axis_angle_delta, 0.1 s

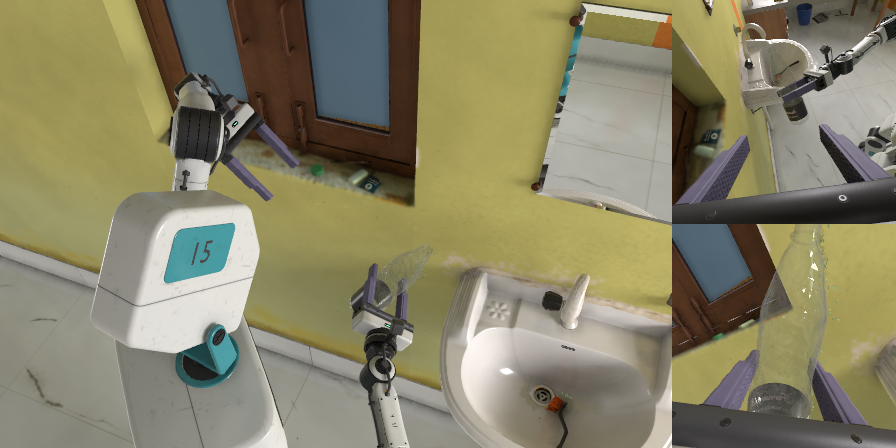R 489 230 998, 50 86 -8, 70 -46 -54, 69. L 323 430 1216, 45 -54 -71, -77 -64 0, 100. Camera 132 -557 2195, 20 62 -76, 92 -38 -7

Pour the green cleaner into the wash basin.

right position: -2.8 4.3 1.7; rotation: -0.40 -0.91 0.05 10.1; gripper: 6.6
left position: 0.0 0.0 -0.1
